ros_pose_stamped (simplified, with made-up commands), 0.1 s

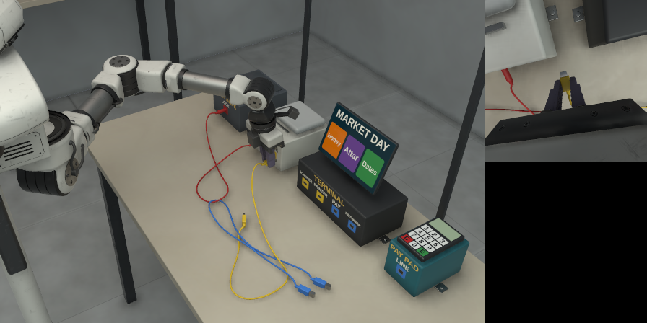R 797 -21 75, 16 0 -99, -1 -100 -1, 16. Base. Camera 104 -1010 1006, 41 67 -61, 85 -53 0
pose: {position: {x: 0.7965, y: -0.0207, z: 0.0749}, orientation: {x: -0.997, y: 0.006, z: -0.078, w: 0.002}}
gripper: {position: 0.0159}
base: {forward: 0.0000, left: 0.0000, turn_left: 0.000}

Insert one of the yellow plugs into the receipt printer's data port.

pose: {position: {x: 0.8057, y: 0.0095, z: 0.0598}, orientation: {x: -0.997, y: 0.008, z: -0.076, w: -0.002}}
gripper: {position: 0.0000}
base: {forward: 0.0002, left: 0.0000, turn_left: 0.000}
